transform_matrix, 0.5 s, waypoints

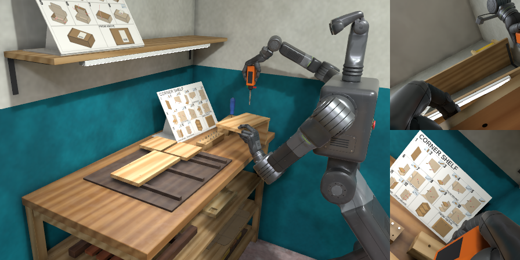R 522 -448 350, 1 0 -100, 100 -1 1, 36, tips 12 20 123, 21 70 125, 4 72 126, -13 69 121, -28 67 109. L 454 -169 147, 95 -22 20, 20 -4 -98, 11, tips 16 -35 123, 23 -61 125, 10 -60 125, -10 -43 56, -22 -42 51. Base. Camera -78 1287 689, 45 -83 -34, -87 -48 3
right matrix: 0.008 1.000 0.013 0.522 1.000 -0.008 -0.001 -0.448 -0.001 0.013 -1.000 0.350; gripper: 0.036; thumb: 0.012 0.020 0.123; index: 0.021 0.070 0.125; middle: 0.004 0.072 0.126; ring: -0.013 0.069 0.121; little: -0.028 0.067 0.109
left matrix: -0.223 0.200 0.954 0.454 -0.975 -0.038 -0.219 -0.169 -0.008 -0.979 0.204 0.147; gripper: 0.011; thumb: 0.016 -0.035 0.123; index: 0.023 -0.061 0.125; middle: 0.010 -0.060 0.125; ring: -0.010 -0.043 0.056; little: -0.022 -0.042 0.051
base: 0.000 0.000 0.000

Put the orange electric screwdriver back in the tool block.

right matrix: 0.018 1.000 0.017 0.632 1.000 -0.019 0.009 -0.480 0.009 0.017 -1.000 0.303; gripper: 0.021; thumb: 0.012 0.045 0.117; index: 0.020 0.055 0.121; middle: 0.004 0.062 0.122; ring: -0.012 0.066 0.120
left matrix: -0.220 0.195 0.956 0.455 -0.976 -0.038 -0.216 -0.169 -0.006 -0.980 0.199 0.147; gripper: 0.000; thumb: 0.018 -0.058 0.112; index: 0.023 -0.060 0.124; middle: 0.005 -0.040 0.113; little: -0.021 -0.042 0.051
base: 0.000 0.001 0.001
